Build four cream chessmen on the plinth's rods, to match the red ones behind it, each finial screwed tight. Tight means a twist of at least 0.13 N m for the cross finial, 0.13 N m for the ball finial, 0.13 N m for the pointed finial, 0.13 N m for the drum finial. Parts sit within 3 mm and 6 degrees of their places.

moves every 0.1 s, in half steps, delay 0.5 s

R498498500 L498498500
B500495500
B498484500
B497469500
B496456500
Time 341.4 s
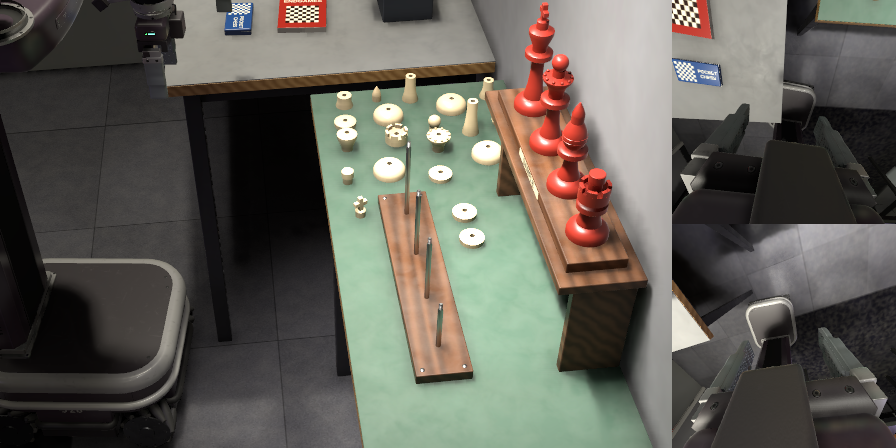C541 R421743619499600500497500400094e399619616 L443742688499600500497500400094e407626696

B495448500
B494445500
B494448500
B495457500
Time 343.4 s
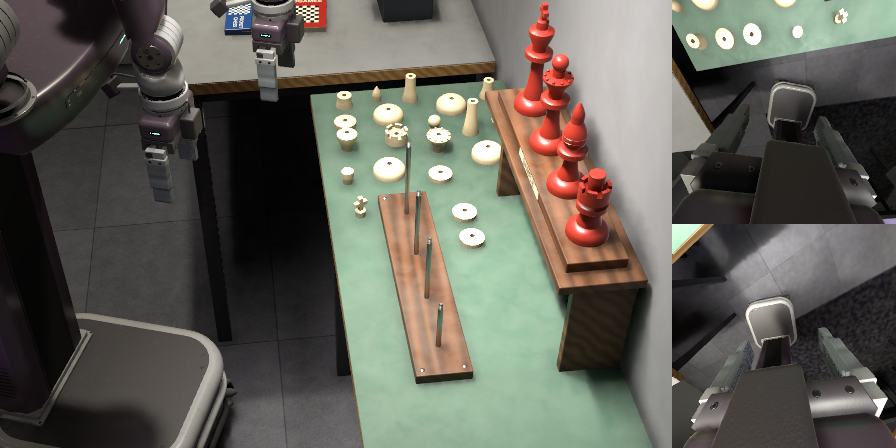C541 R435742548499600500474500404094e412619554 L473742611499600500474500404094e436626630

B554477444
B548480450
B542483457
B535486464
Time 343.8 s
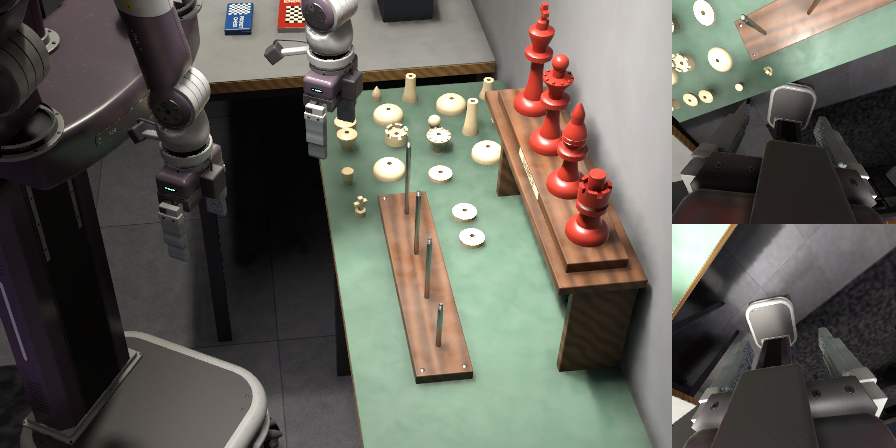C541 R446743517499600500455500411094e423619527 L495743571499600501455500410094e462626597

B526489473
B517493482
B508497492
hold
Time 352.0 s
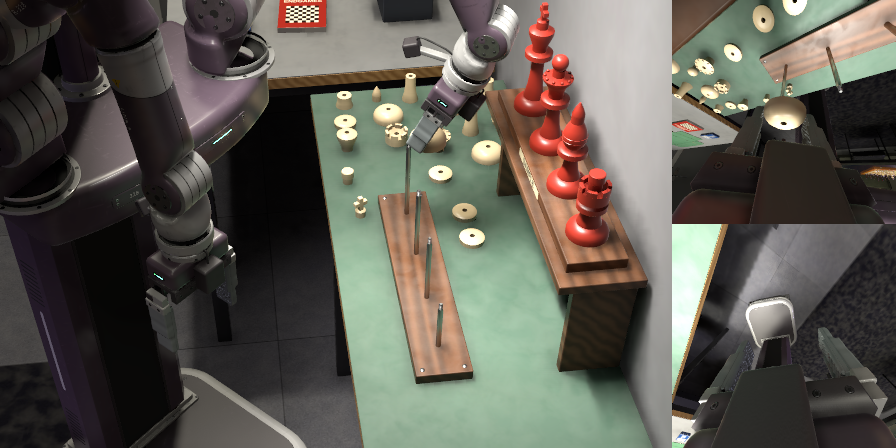C541 R449743478499600500436500423094e430619490 L528742575464591521449500414056e511633571

hold
hold
L497498500
hold
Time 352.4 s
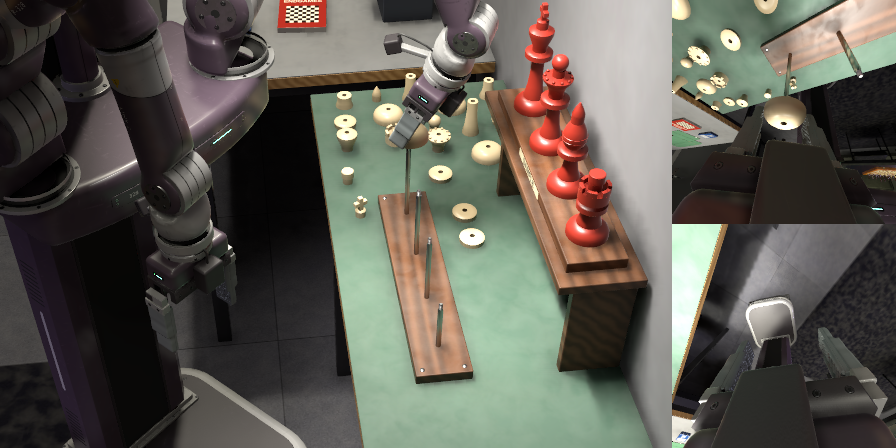C541 R449742478499600500436500423094e430619490 L522744580464591521449500414056e509631574

hold
L498502501
L498506501
L498506501
L497506500
L497508500
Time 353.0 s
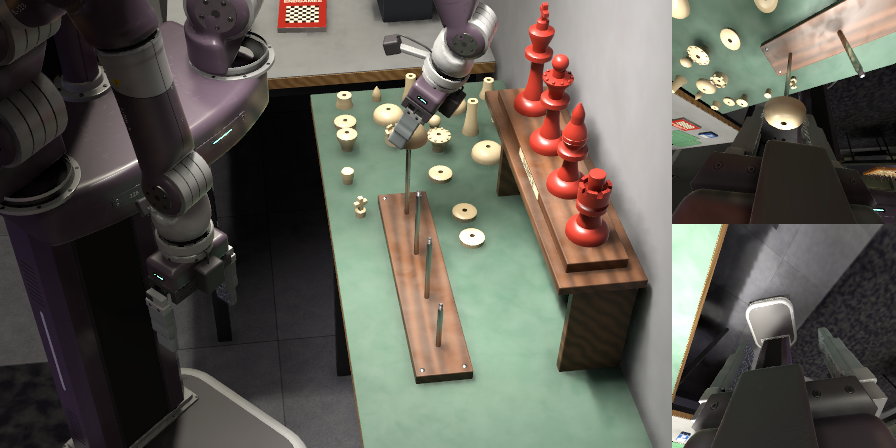C541 R449742478499600500436500423094e430619490 L522744580464591521449500414056e509631574

L497508500
L498508501
L498508501
L497508500
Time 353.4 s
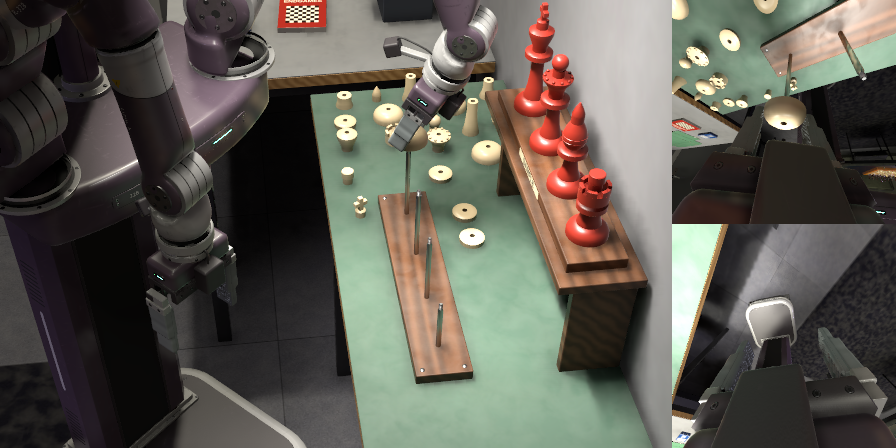C541 R449743478499600500436500423094e430619490 L522745580463591521449500414056e510632574

L497508500
hold
hold
hold
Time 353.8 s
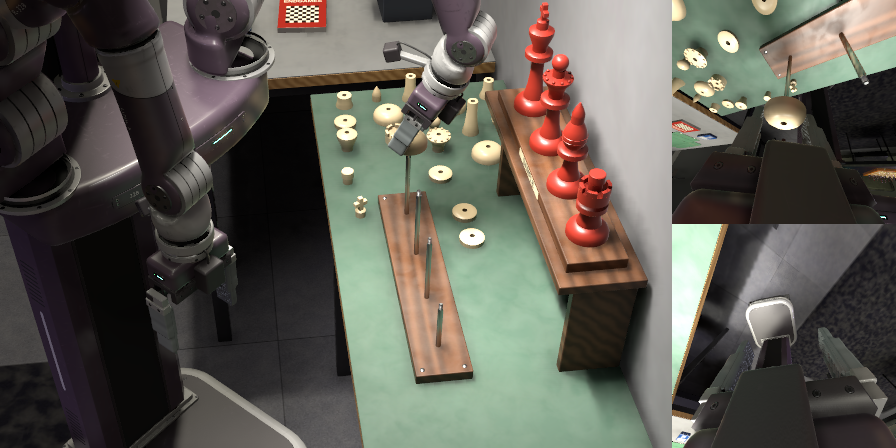C541 R449743478499600500436500423094e430619490 L522747580463591521449500414056e511633574

L498522501
L498546501
L500566500
L500578500
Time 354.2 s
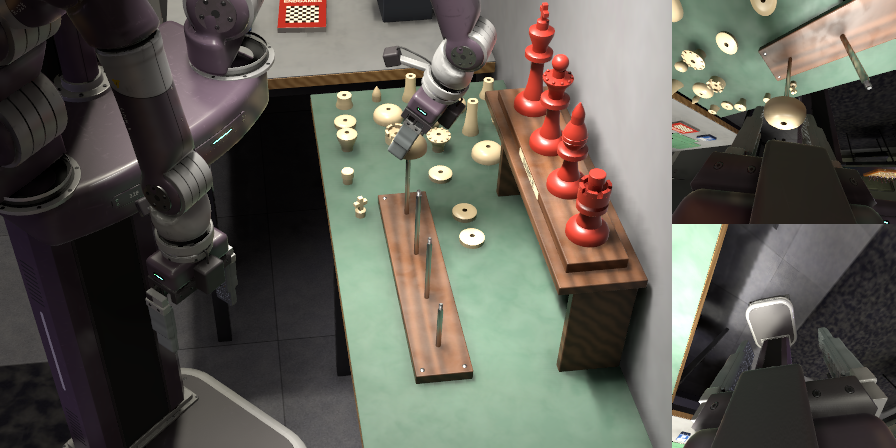C541 R449742478499600500436500423094e430619490 L522749580463591521449500414056e512635574

L500582500
L500580500
L500576500
L498566501
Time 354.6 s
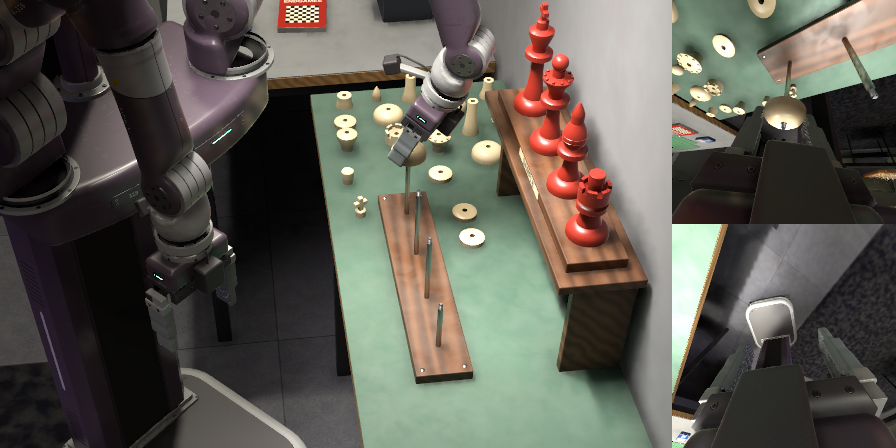C541 R449742478499600500436500423094e430619490 L521754580463590522449500414056e515639573

L498546501
L498524501
L500510500
hold
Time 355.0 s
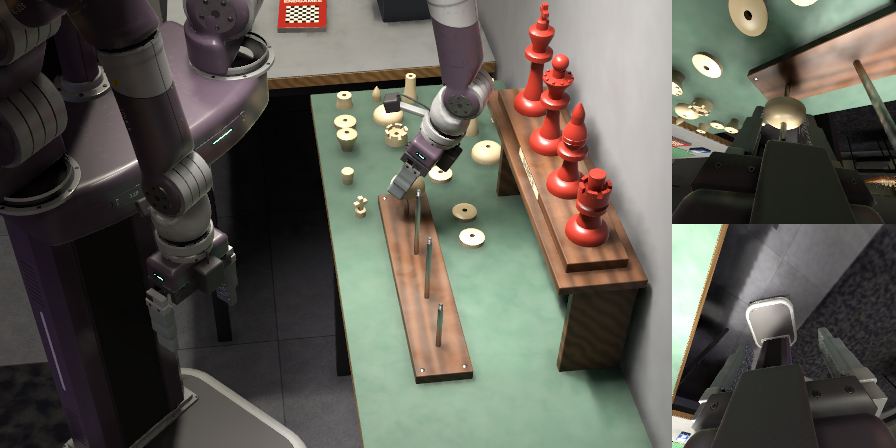C541 R449742478500600500436500423094e430619490 L522772580463590522449500414056e522654572

hold
hold
L500498500
hold
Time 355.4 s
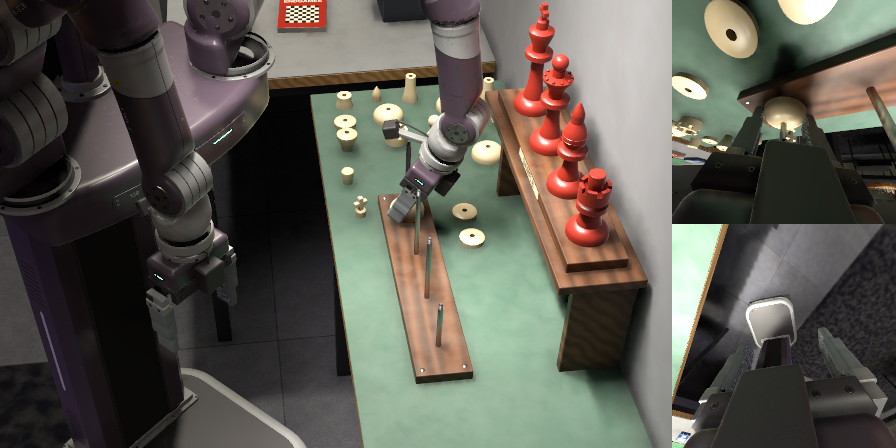C541 R449743478499600500436500423094e430619490 L522783580463591521449500414056e525663571

hold
hold
L500500500500500500517
hold
hold
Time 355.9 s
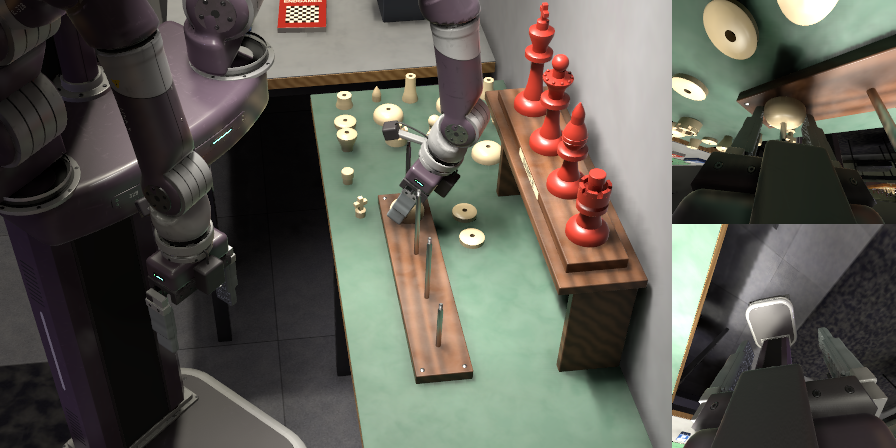C541 R449743478499600500436500423094e430619490 L522783580463591521449500414056e525664571

hold
L496488501
L496466501
L497438500
L497408500
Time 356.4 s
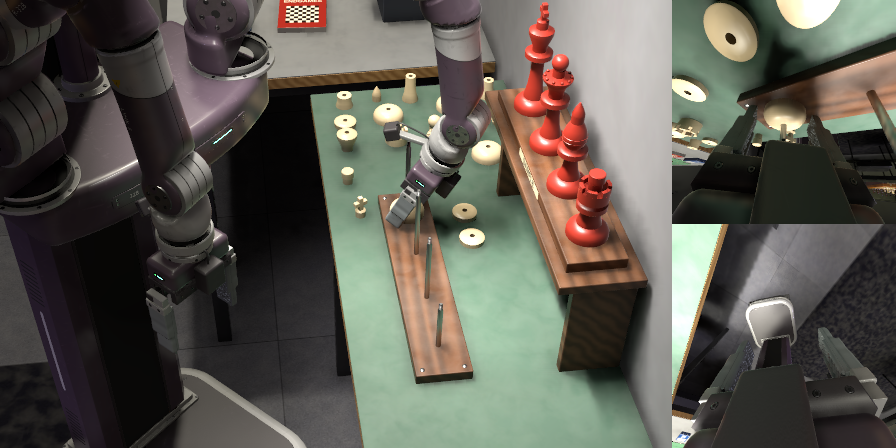C541 R449743478499600500436500423094e430619490 L522783580463590521449500414073e525664571

L497388502500502500500
L493384511500506500500
L488402524501506502500
L480436549
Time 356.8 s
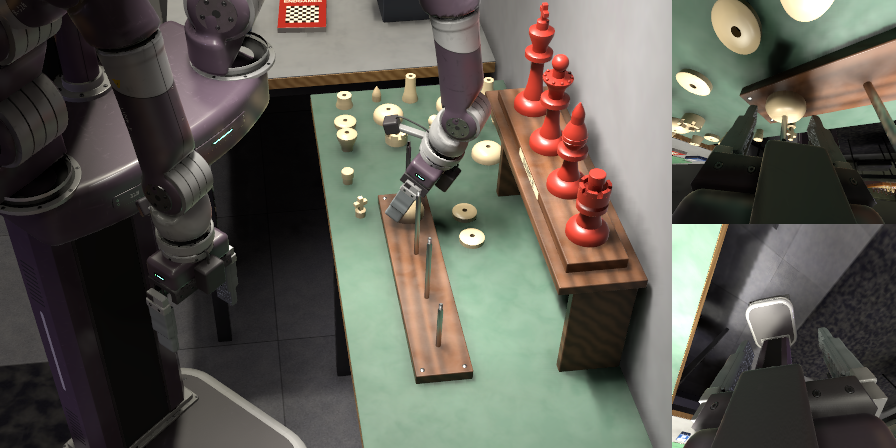C541 R449743478499600500436500423094e430619490 L522779580463591521449500414073e525661571

L475474575
L466508600501498502500
L463530612501496502500
L463540619501494502500
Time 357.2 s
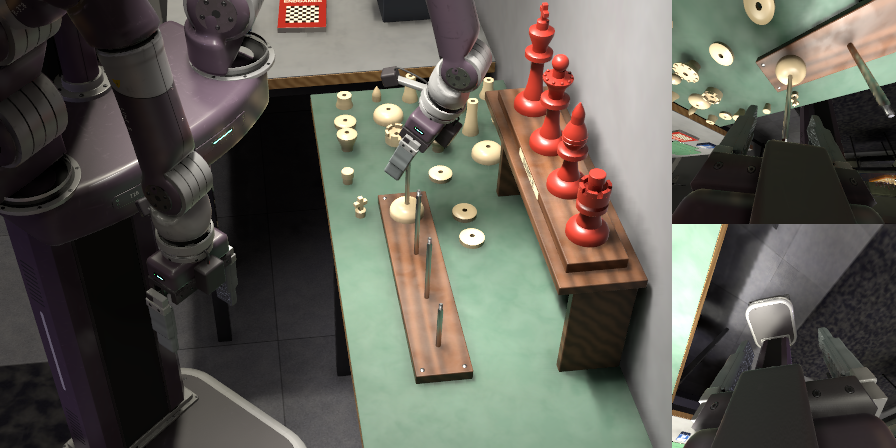C541 R449743478499600500436500423094e430619490 L521756582465591522447500415073e516642573

L473540619503496500503
L486540619503502500500
L500540621504508499500
L513540624503514498500
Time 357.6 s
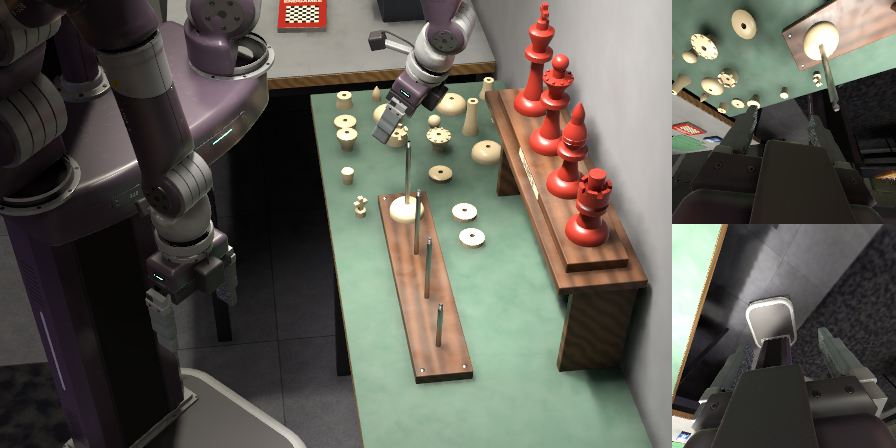C541 R449743478499600500436500423094e430619490 L516753599464591522447500415073e511635583

L520542621503518498500
L520544614504522499500
L516544596504522499500
L512542561502516499500
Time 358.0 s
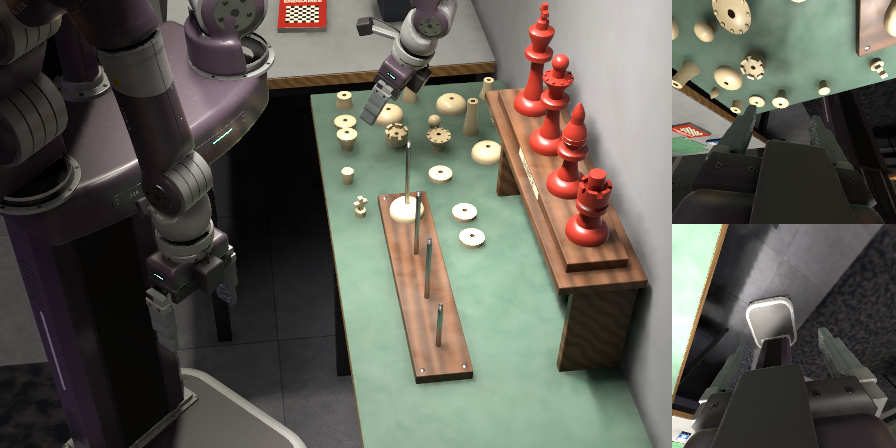C541 R449742478499600500436500423094e430619490 L512762625463591521448499414076e513642603

L506532531502510499500
L501516512
hold
hold
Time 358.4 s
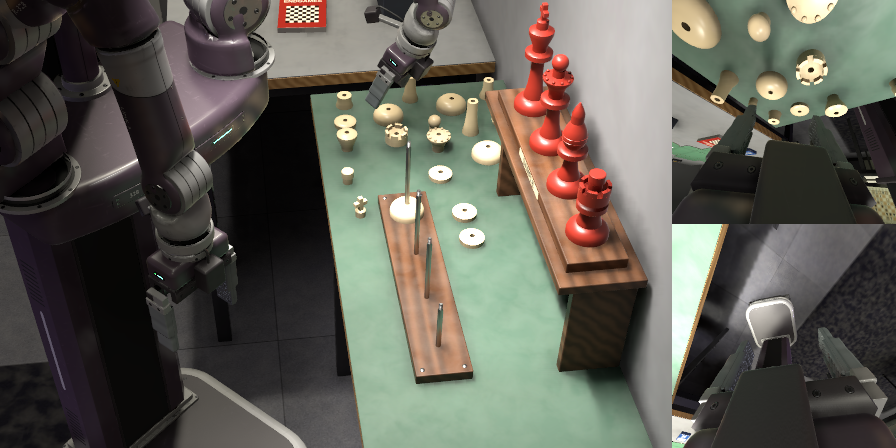C541 R449742479499600500436500423094e430619490 L517773652467591526436499423076e514657622

L498498501502500499500
hold
hold
L495514496
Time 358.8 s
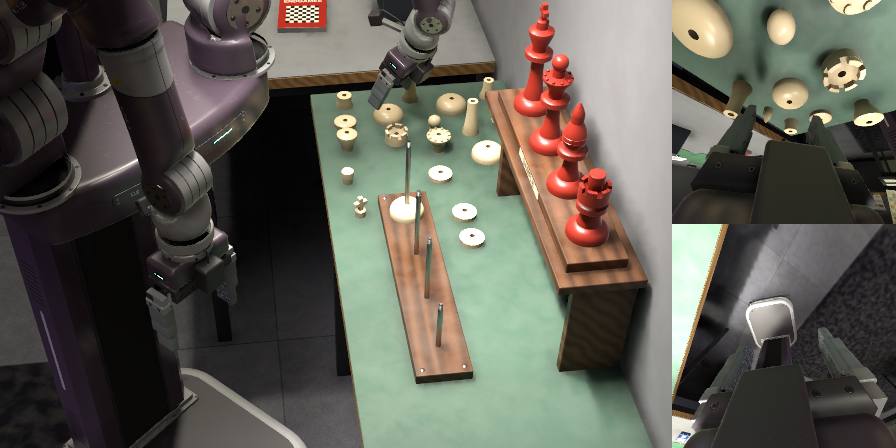C541 R449742478499600500436500423094e430619490 L518778656468591528433499426076e514661624

L491530492
L491538492
L494536495
L498528497
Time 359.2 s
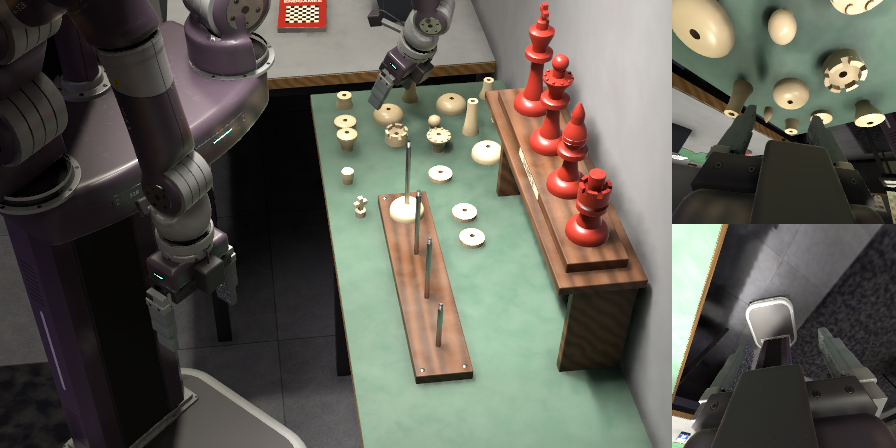C541 R449742479499600500436500423094e430619490 L519778656469591528433500426076e514661624

L499516498
L497506500
hold
hold
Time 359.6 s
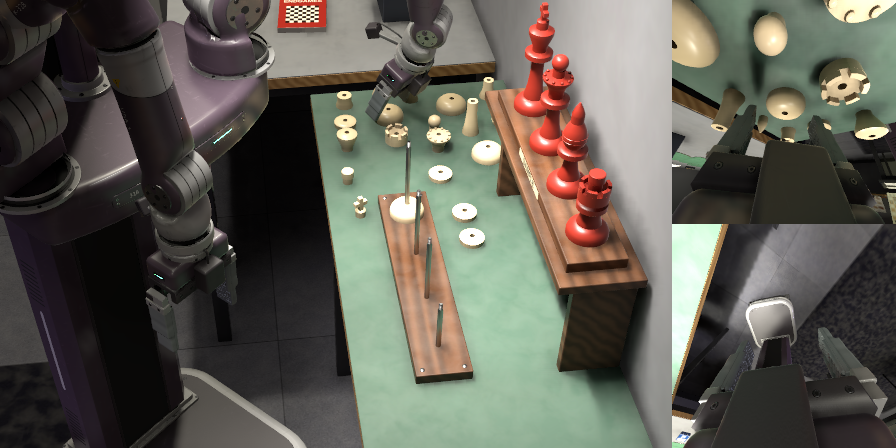C541 R449742478499600500436500423094e430619490 L517784655469591528433500426076e515666624

L499498498500500500476
hold
hold
hold
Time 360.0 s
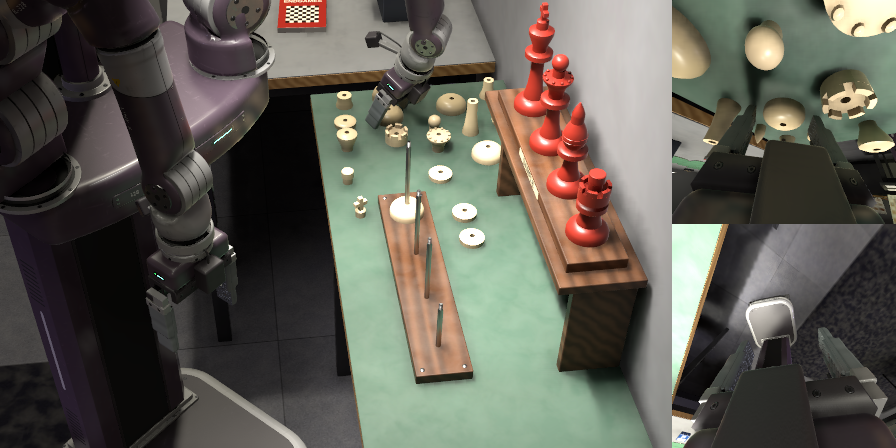C541 R449742478499600500436500423094e430619490 L517788655469591528433500426076e516670625

hold
L498498501500500500493
L498498501500500500504
hold
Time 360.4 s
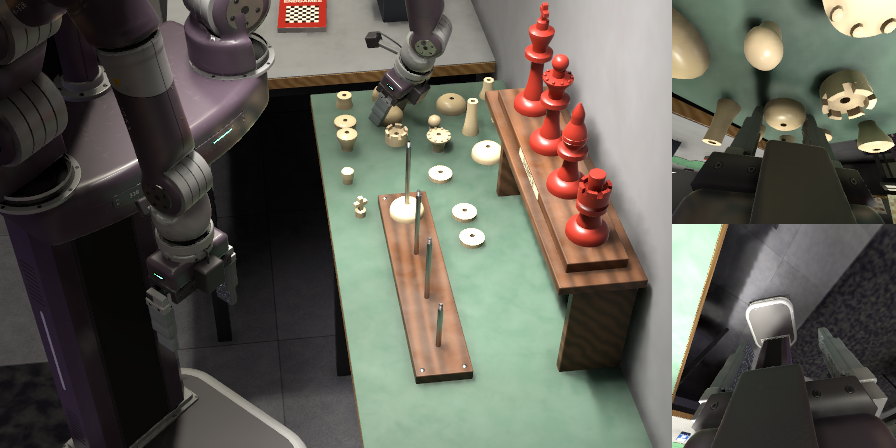C541 R449742478499600500436500423094e430619490 L517788654469591528433500426057e516670625

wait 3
L498476497
L496450495
L497420490500502500500
L496400478500500500500
L494398459500482500500
L492406443498460501500
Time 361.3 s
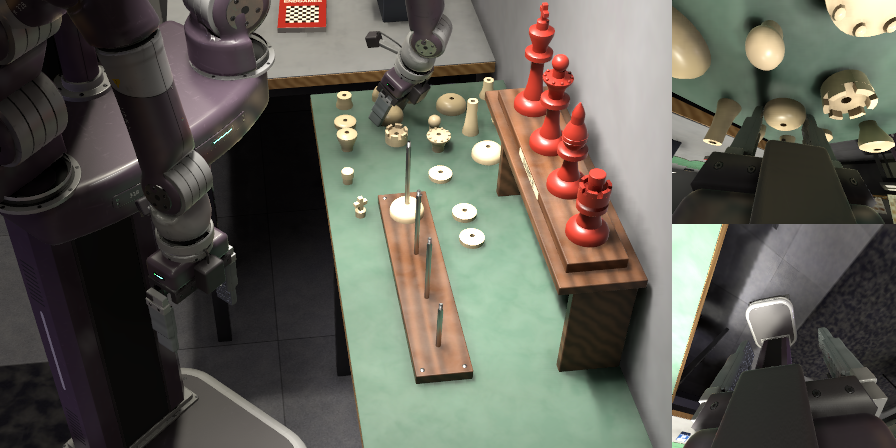C541 R449742478499600500436500423094e430619490 L517788655469591528433500426057e516670625

L491420426497446502500
L493434409497438502500
L494452394498438501500
L495464382497440500500
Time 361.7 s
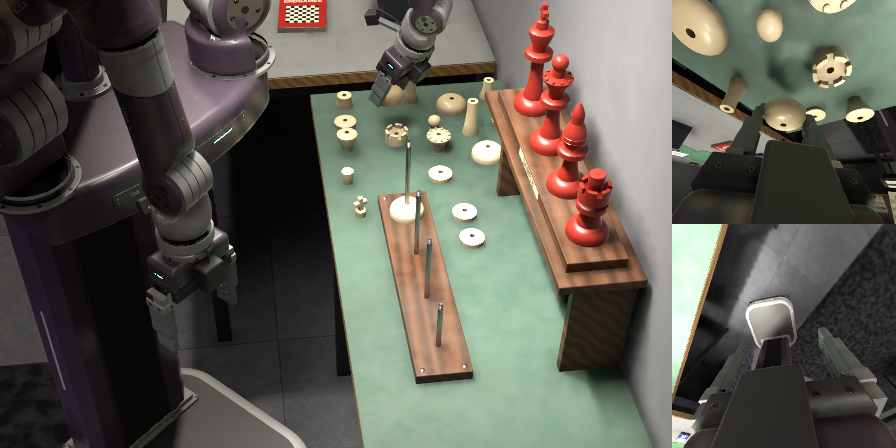C541 R449742479499600500436500423094e430619490 L517772652470591529432501427057e513655621

L500468376496444501500
L506468374496448501500
L514470375497450500500
L522470374496452498500
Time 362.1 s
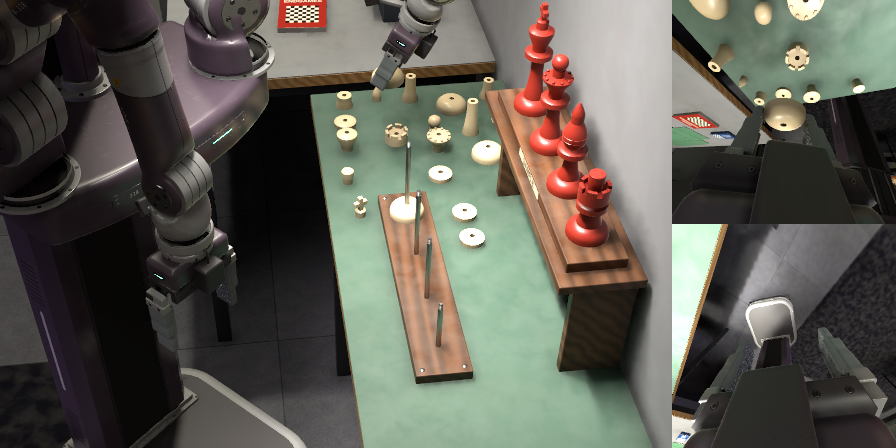C541 R449742479499600500436500423094e430619490 L516755637461591517463501407057e510641612

L530470376494452499500
L537470378494450499500
L542474381496448498500
L545482385497448500500
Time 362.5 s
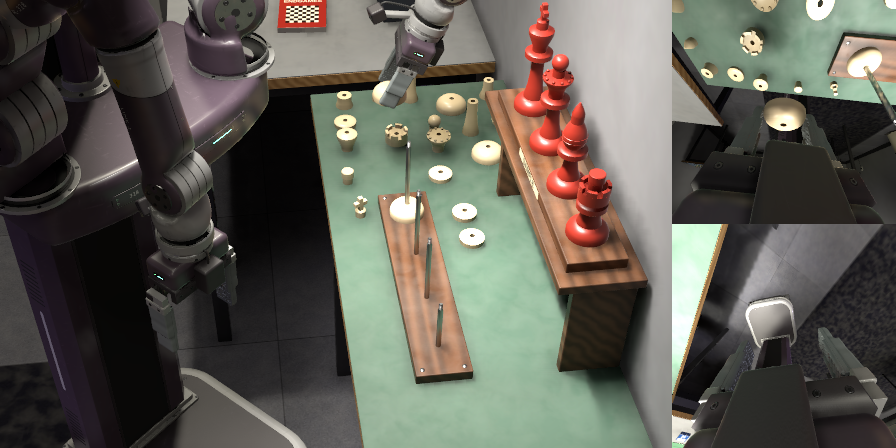C541 R449742478499600500436500423094e430619490 L516748611458591500503502400057e509634601

L542500397497450500500
L532518417496456498500
L521530448496474498500
L508534478
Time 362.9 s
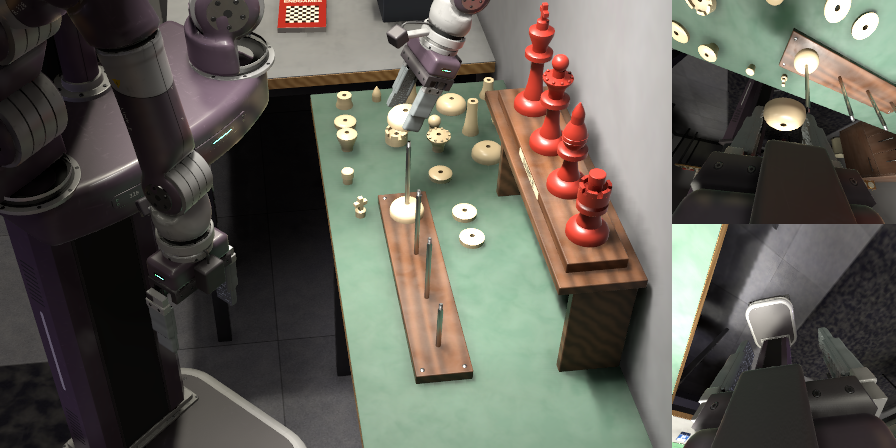C541 R449742478499600500436500423094e430619490 L522742585461591486537501407057e509630590

L502522493
L499506498
hold
hold
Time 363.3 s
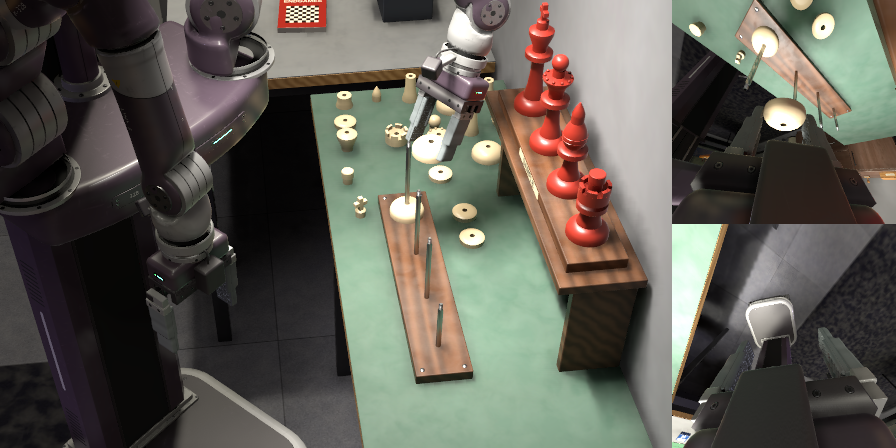C541 R449743478499600500436500423094e430619490 L531743562469591472569501427057e511633581

L489498489
L478498479
L470500470
L468502469
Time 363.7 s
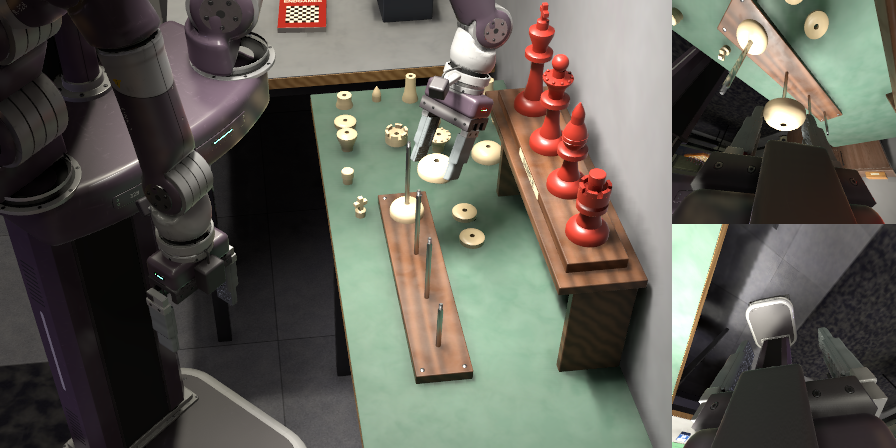C541 R449742478499600500436500423094e430619490 L531747560470591471570500428057e513635580

L477504477
L486506488
L494504495
hold
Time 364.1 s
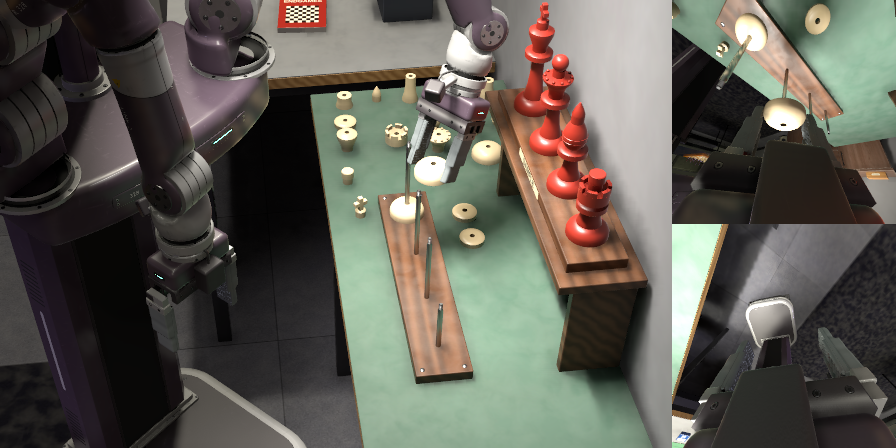C541 R449742478499600500436500423094e430619490 L529747558470591471570500429057e512634579

hold
hold
L497500502
L497504502
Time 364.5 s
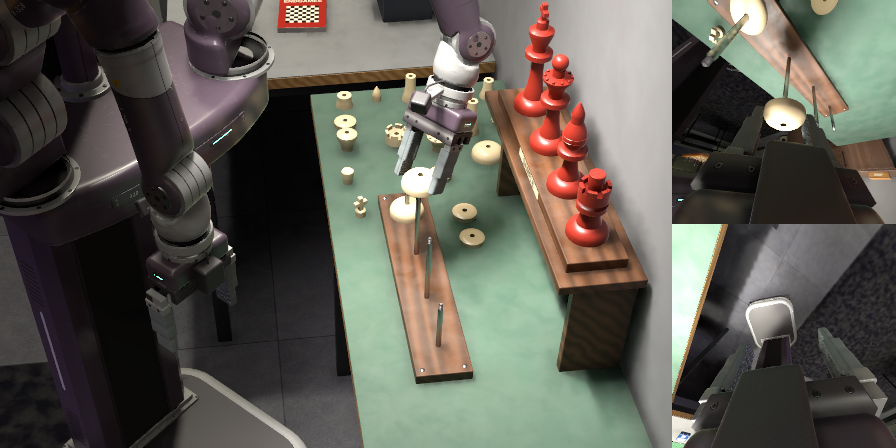C541 R449743478499600500436500423094e430619490 L524749553470591471570500428057e511634575

L497506502
L498506501
L498506501
L498508501
L498508501
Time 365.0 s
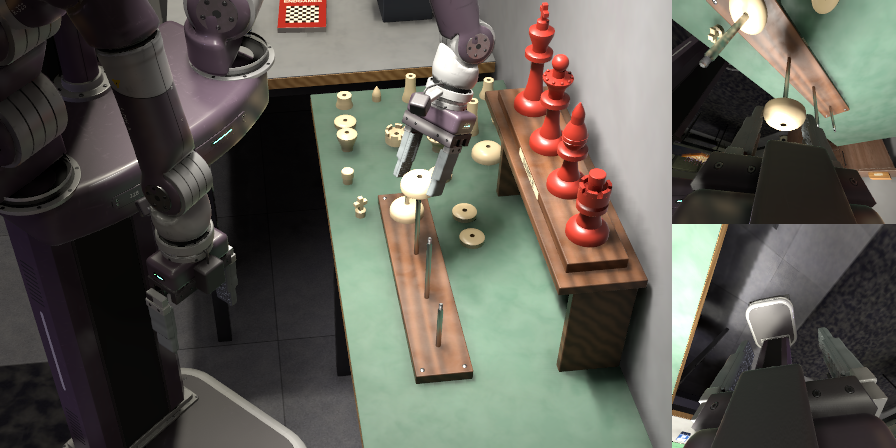C541 R449743478499600500436500423094e430619490 L524749553470591471570500428057e511635575

L497508500
L497508500
L497510500
L498506501
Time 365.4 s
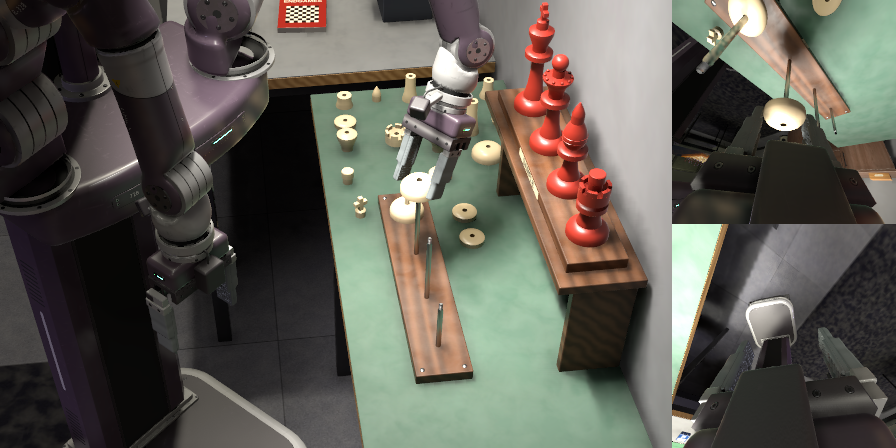C541 R449743478499600500436500423094e430619490 L524751553470591471570500428057e512636575

hold
hold
L498518501
L498538501
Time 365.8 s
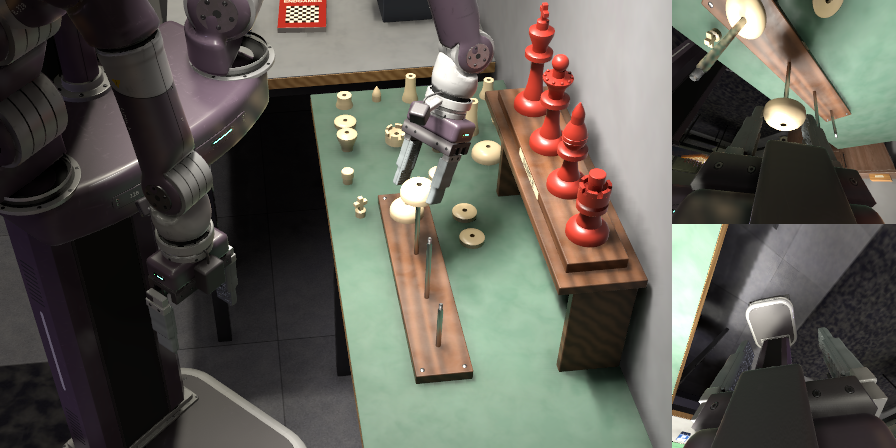C541 R449742478499600500436500423094e430619490 L524753553470591471570500428057e513637575

L500558500
L500570500
L498574501
L498574501
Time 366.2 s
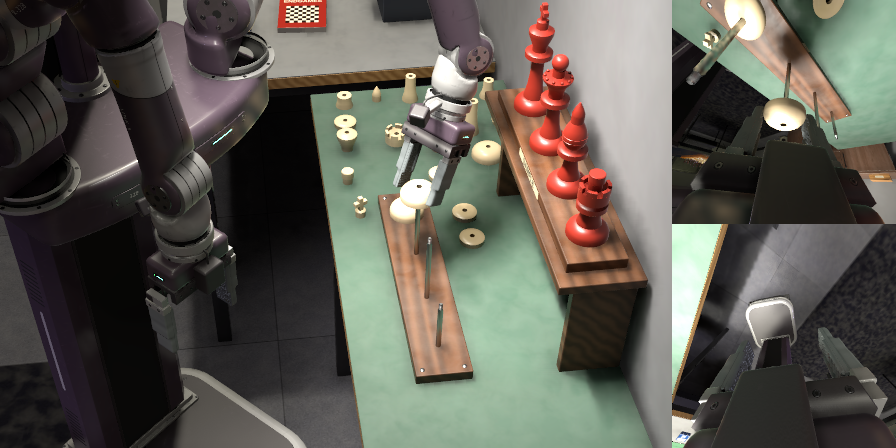C541 R449742478499600500436500423094e430619490 L524754553470591471570500428057e514638575

L498566501
L498554501
L498534501
L498520501
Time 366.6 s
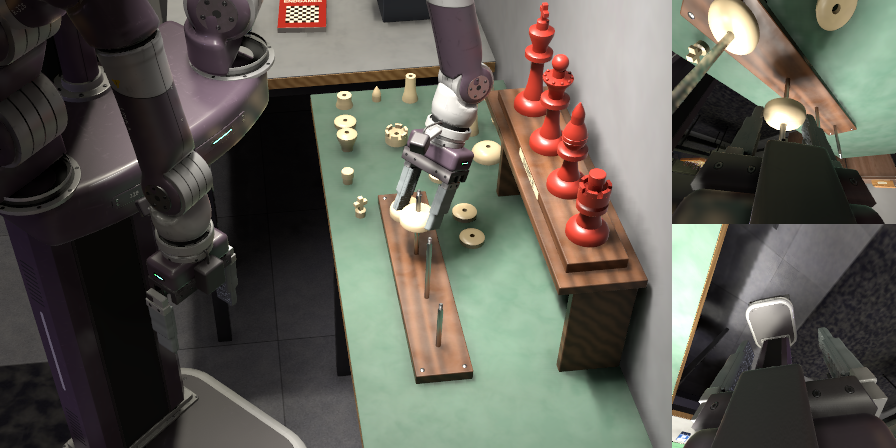C541 R449742478499600500436500423094e430619490 L524770553469590471570501428057e521652574

hold
L500500500
hold
hold
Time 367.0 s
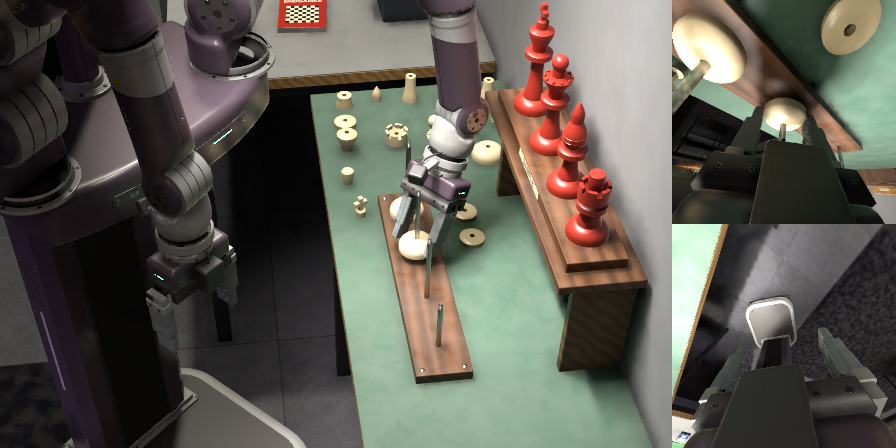C541 R449742478499600500436500423094e430619490 L524782553469591471570501428057e524661574

L500498500500500500516
hold
L497498500
hold
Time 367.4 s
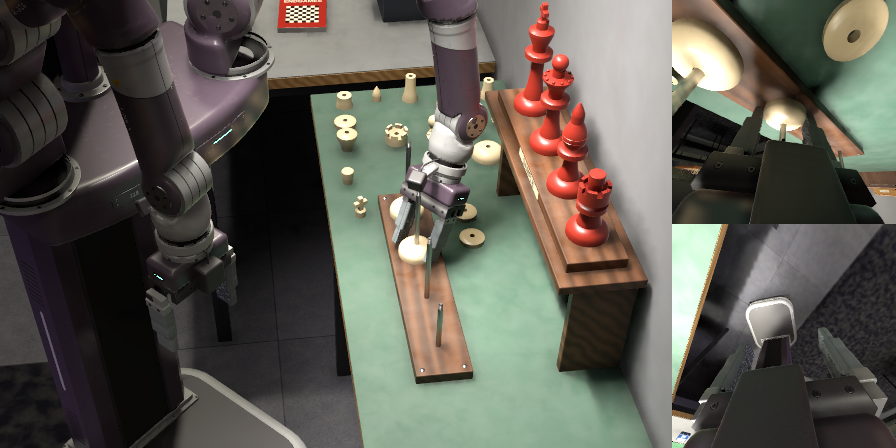C541 R449743478499600500436500423094e430619490 L524783553470591471570500428057e524664574

L497494500
L497472500
L497446500
L496414501
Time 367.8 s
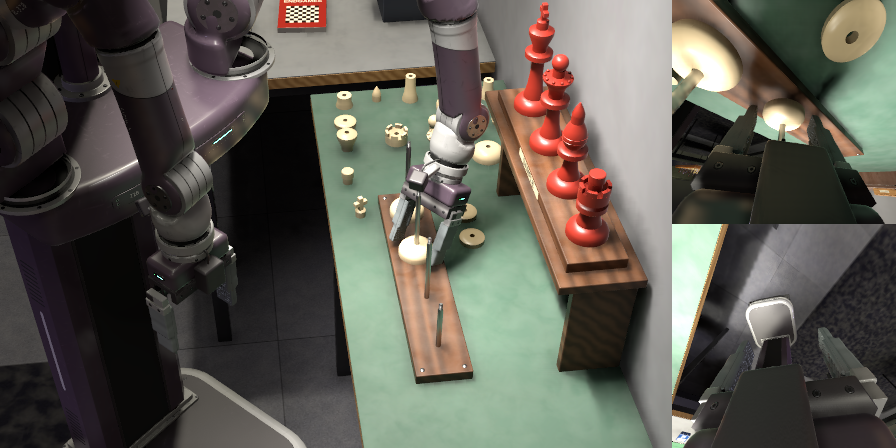C541 R449743478499600500436500423094e430619490 L525783553469591471570501428073e524664573

L496388501500500500500
L498376504500498500500
L499380511500496500500
L502392526500488503500
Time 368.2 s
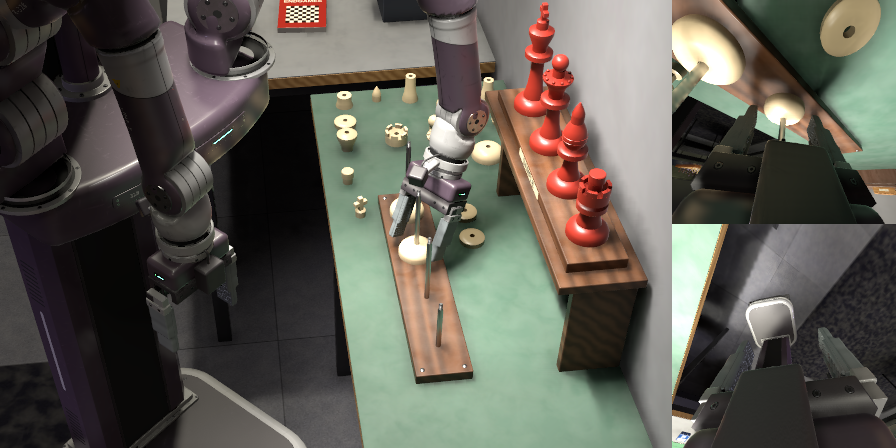C541 R449743478499600500436500423094e430619490 L525779553470591471570500428073e524662574

L507410542500478503500
L513438563500468503500
L516468579500462503500
L519496597500454503500
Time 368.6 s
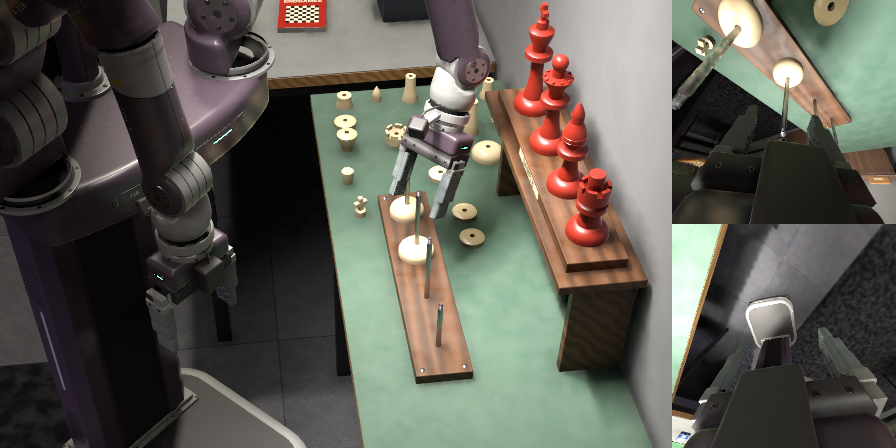C541 R449743478499600500436500423094e430619490 L525756554471591470571499429073e516642575

L524518610501448502500
L526534619503444500500
L527542620502444499500
L524546623502446499500
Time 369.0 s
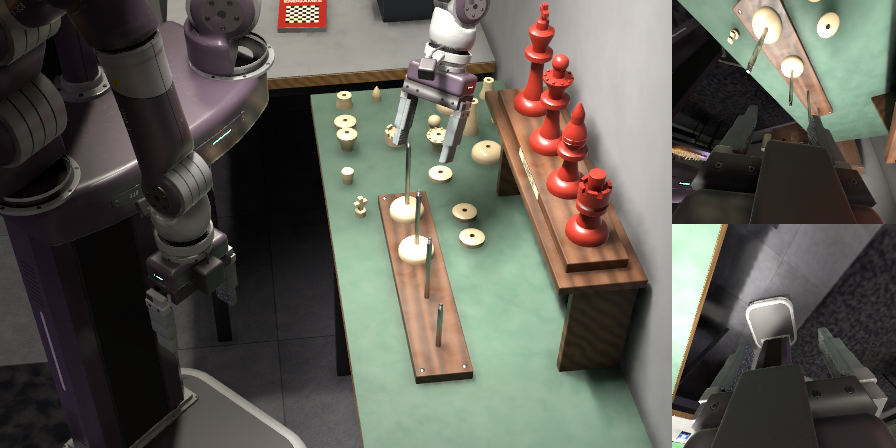C541 R449743478499600500436500423094e430619490 L527740564477591465583499444073e506628583

L526548624503446500503
L527548626503448500500
L526546624502452499500
L524546626502456499500
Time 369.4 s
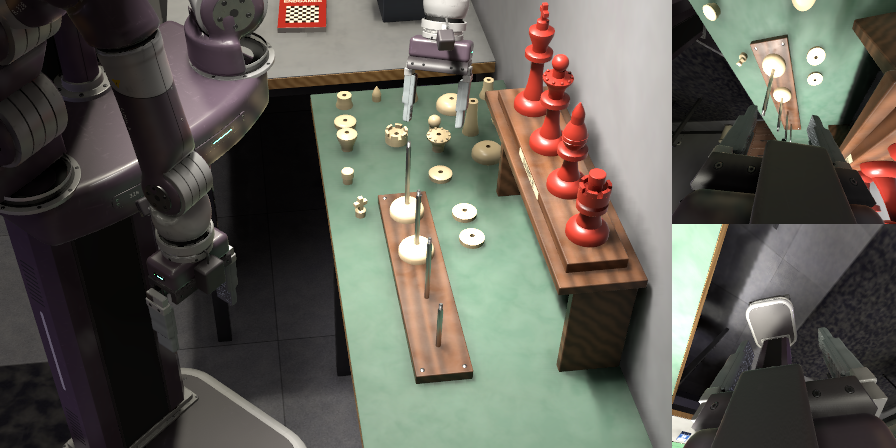C541 R449742478499600500436500423094e430619490 L534744588491590458598500480073e506630599

L524546626503458500500
L524546623503460500500
L523550621503462498500
L522554617503464498500
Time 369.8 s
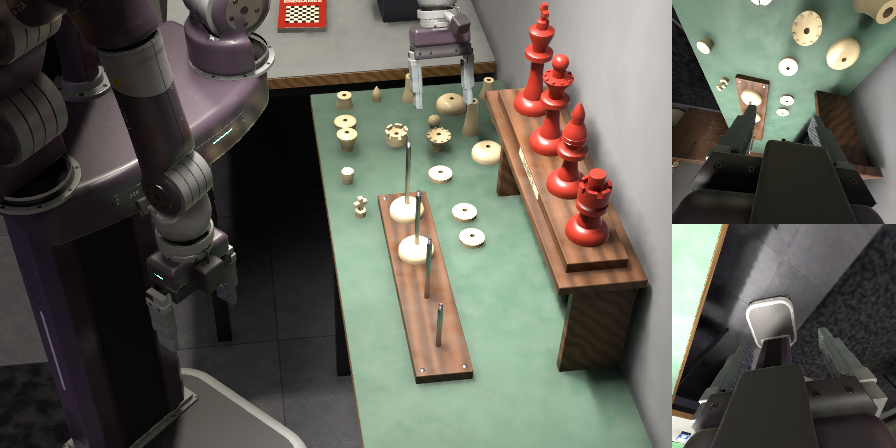C541 R449742479499600500436500423094e430619490 L540754614507590458598501518076e507640617

L519554607502470499500
L513546576502478499500
L507538545503486498500
L503522520
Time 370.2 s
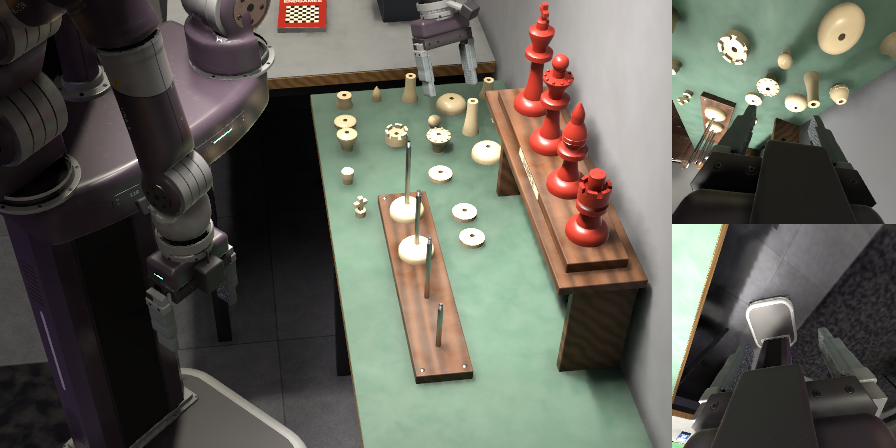C541 R449742479500600500436500423094e430619490 L547765640519590462589501546076e506654633

hold
hold
hold
L496516498
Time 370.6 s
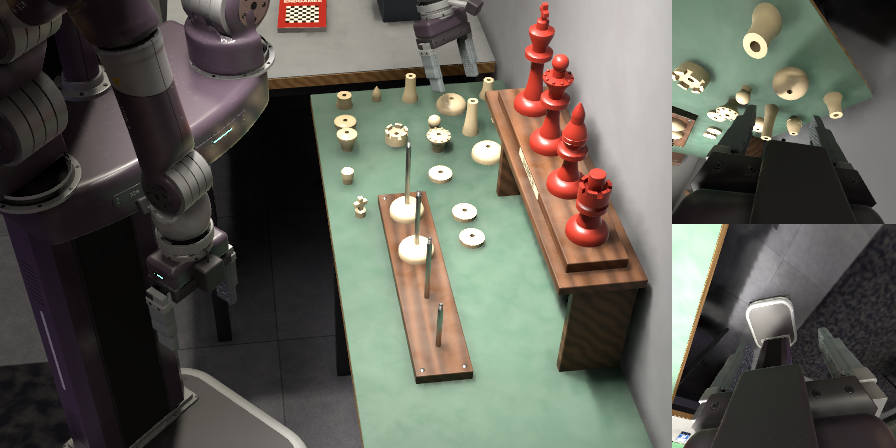C541 R449742479499600500436500423094e430619490 L551775659526590466578501562076e505671643

L494534495
L494540495
L495538496501500502500
L496528498
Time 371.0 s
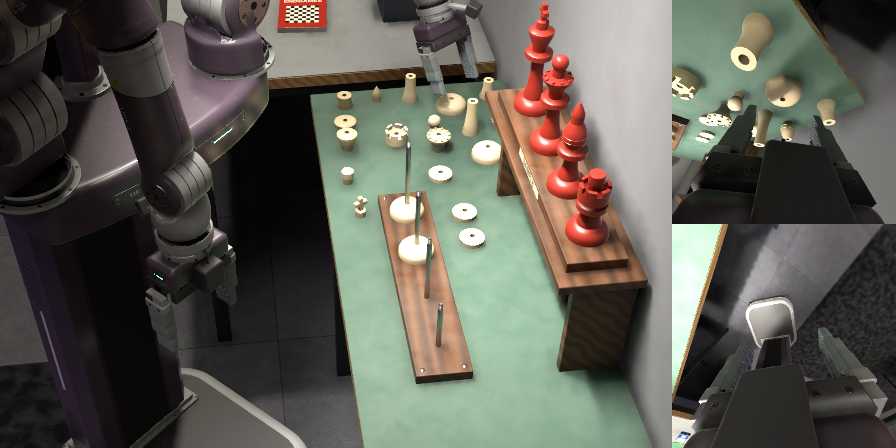C541 R449742478499600500436500423094e430619490 L551777661527590467577500564076e505674644

L496516498
L499506498
hold
hold
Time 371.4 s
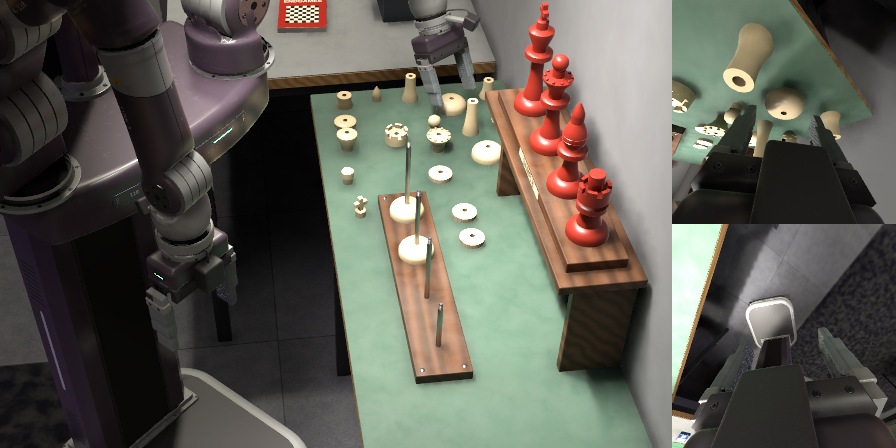C541 R449742479499600500436500423094e430619490 L550785660527590467577500563076e505679644

L498496501500500500476
L497498500
hold
L499498498
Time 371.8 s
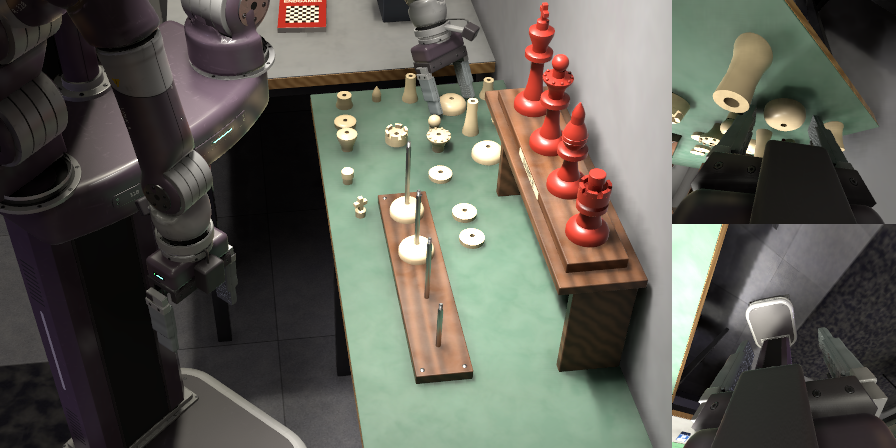C541 R449742479499600500436500423094e430619490 L550788660526591467577500563076e505683644

hold
L499498498500500500494
hold
hold
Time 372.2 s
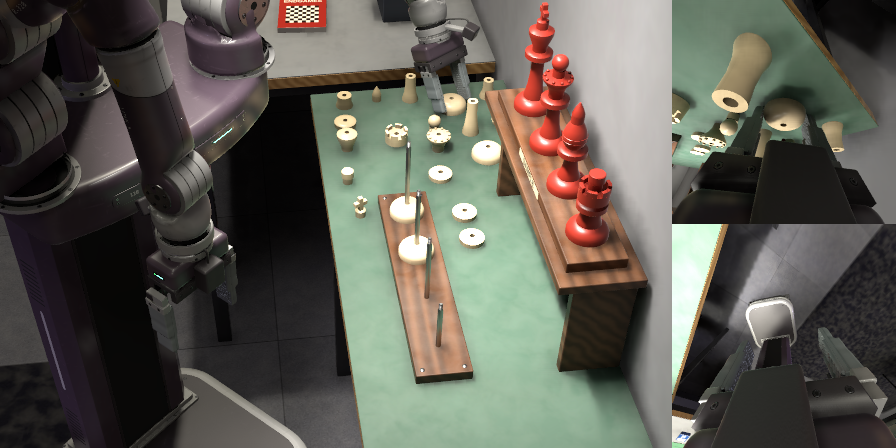C541 R449742479499600500436500423094e430619490 L550788660526591467577500563056e505683644

L498474497
L497448492
L493424478500504500500
L488412459500508500500
L484408437498514501500
L478420416495520504500
L473434397495526506500
